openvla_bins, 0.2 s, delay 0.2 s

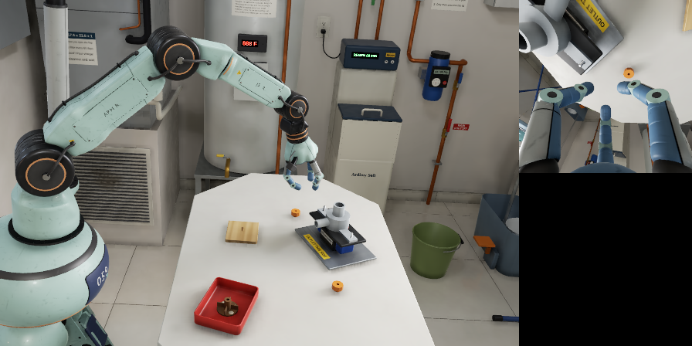R 139 28 1435, 23 82 53, -62 -29 73, 40, tips 0 -28 146, 24 14 146, -24 14 146. Base. Camera 807, 5 -89 -45

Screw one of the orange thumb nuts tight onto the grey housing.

121 145 146 121 106 133 72 128 128 128 128 128 128 128 128 128 128 128 128
